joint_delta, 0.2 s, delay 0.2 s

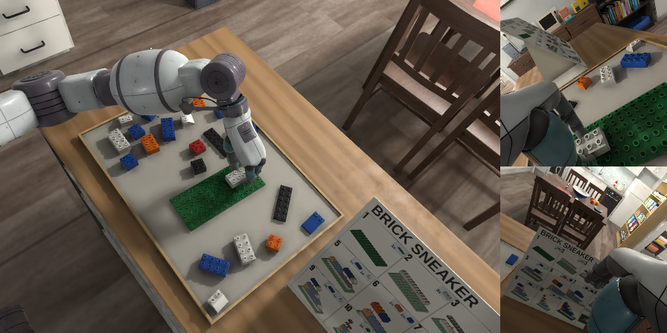R joints 121 67 -38 104 -102 105 -152, 671 -452 365, 0 0 -100, 100 0 0, 119, tips 21 -14 152, 30 130 154, 6 130 155. L joints 103 26 -51 81 89 -83 -39, 828 15 43, 0 -3 -100, -8 100 -3, 13, tips 21 -34 153, 23 -80 154, 9 -55 79. Torso joints 285. Base. Camera 505 -319 848, 37 36 -85, 82 -56 12

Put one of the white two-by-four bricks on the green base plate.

R500500500499500500500500t500500500 L495502499504494507507487t503476493i504522493m500500500 B500500500
